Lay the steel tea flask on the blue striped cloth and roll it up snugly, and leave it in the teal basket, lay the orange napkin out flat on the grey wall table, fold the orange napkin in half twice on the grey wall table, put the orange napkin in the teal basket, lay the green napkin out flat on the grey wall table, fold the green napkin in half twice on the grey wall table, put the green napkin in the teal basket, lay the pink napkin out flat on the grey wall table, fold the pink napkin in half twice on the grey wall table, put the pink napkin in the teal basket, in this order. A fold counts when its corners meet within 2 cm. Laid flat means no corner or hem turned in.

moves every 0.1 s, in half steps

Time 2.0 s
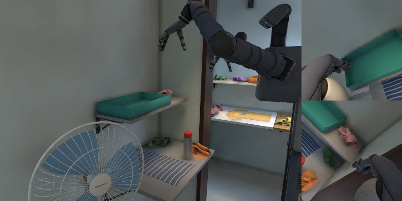C512 R612523604500600500407500537096t515488623i521606624m504606625r487607622l472604602e647501670 L528492533500600500593500463096t515512623i521394624m504394625r487393622l472396602e569490460

R504502500 L504500500
R496502499499496502500e509506505 L504508500
R481502499498490506500e516510508 L504518500504500501500
R466504500499484508500 L503534497506500502500
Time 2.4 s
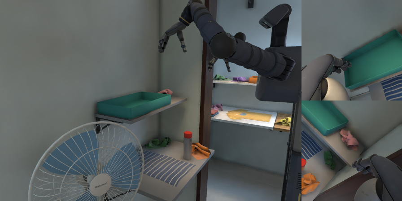C512 R609524604498600499405498532096t515488623i521606624m504606625r487607622l472604602e649502671 L528494533499600502593501463096t515512623i521394624m504394625r487393622l472396602e569491458

R454508497498478512500 L505548493508500501500
R448514495497474514500 L507558492508500501500
R451518494496474516500 L509560493508500501500
R455520493496474516500 L511562494508500501500
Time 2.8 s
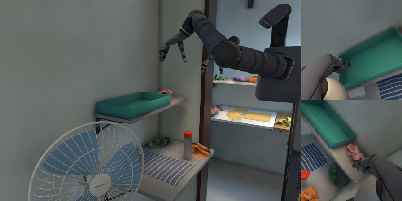C512 R597527603489599496402489514096t515488623i521606624m504606625r487607622l472604602e651510673 L529507531499600508593504463096t515512623i521394624m504394625r487393622l472396602e571499451

R462524492496474516500 L514562492508500501500
R469528490496474516500 L516564491510500502500
R475530488496474516500 L514568491510500502500
R479532483495474513500 L514572491510500502500
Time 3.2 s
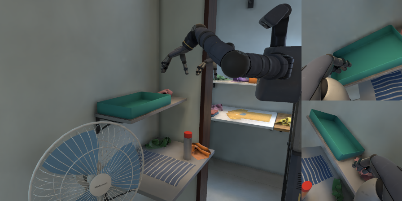C512 R589533600480597490402479494096t515488623i521606624m504606625r487607622l472604602e656518675 L532522530497599515593508463096t515512623i521394624m504394625r487393622l472396602e576508442

R484534481494478510500 L517574489511498500500e528530461
R489540479491484507500 L520578488514498497500e535522460
R493548480490488505500 L520580488517500496500
R495554481489490502500 L522580487516500498500
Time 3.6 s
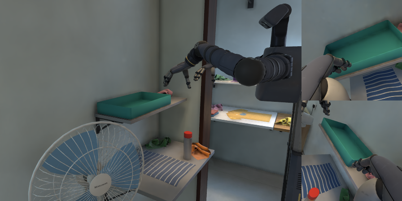C512 R586542596477596481405474484096t515488623i521606624m504606625r487607622l472604602e660527675 L535539528499597525593510465096t515512623i521394624m504394625r487393622l472396602e584513433

R497556480489490500500 L527580487516498498500
R501560481491490501500 L528582487515498495500
R503564482490490503500 L528580487514500497500
R505566481490490503500 L530578488514500497500
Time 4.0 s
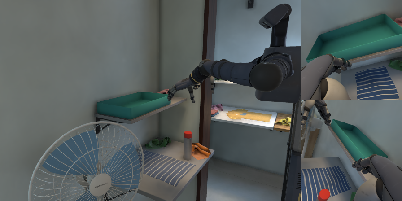C512 R585555591478594472406472478096t515488623i521606624m504606625r487607622l472604602e664535674 L541557525501593536594512467096t515512623i521394624m504394625r487393622l472396602e594517425

R511568478491492501500 L532578489514500497500
R512558481493494502500 L528570489511500498500
R512544485495494502500 L523552492510500497500
R509528493496496500500 L515532495
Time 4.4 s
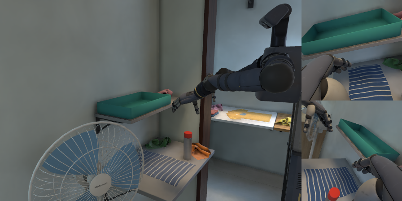C512 R587566587479592467408470475096t515488623i521606624m504606625r487607622l472604602e669542673 L546570524503590544594512468096t515512623i521394624m504394625r487393622l472396602e600517421

R505512498
hold
hold
R503500499
hold
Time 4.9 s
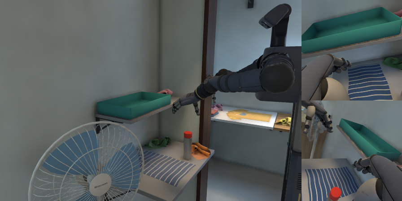C512 R587567587480592466408470475096t515488623i521606624m504606625r487607622l472604602e669543673 L546571524503590544594512468096t515512623i521394624m504394625r487393622l472396602e601517421

hold
R504502500
R504502500
L504502500
R504500500
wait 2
R503502497498500499500
